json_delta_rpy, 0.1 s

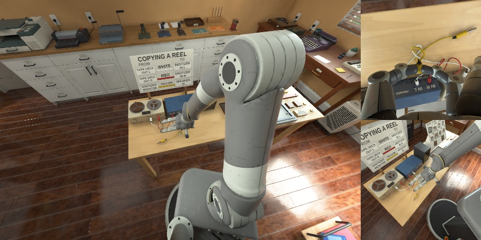R 449 243 74, 20 22 -95, -25 95 16, 5, tips 0 -19 157, 30 125 156, 0 10 161, -30 126 155. Camera 11 169 811, 56 10 -82, 17 -98 0

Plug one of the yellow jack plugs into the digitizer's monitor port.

{"arm": {"position": {"x": 5.9, "y": -7.5, "z": -1.3}, "rotation": {"roll": 0.8, "pitch": 0.1, "yaw": 0.5}, "grip": 0.00}}
